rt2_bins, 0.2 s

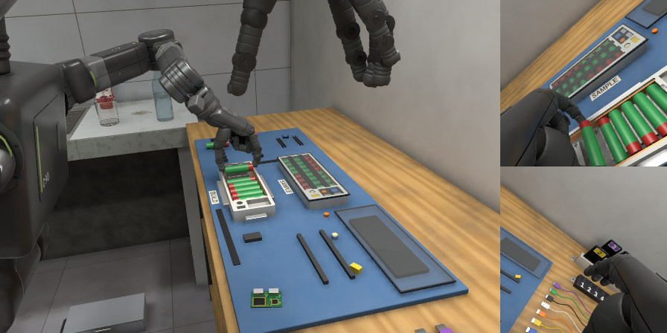R 445 -339 338, 0 0 -100, 100 0 0, 96, tips 15 -12 123, 21 106 124, 4 106 125, -13 107 122, -28 104 102. L 456 120 57, 0 0 -100, -100 1 0, 41, tips 15 -8 124, 15 -82 125, 6 -45 62, -10 -42 56, -22 -41 51. Base. Camera 330 -665 407, 17 90 -41, 98 -21 -5

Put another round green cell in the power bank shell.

0 128 128 128 128 128 128 0 128 128 128 128 128 128 128 128 128 128 128 128 128 128 128 128 127 128 128 128 128 187 128 128 128 128 128 128 128 128 128 128 128 128 128 128 128 128 128 128
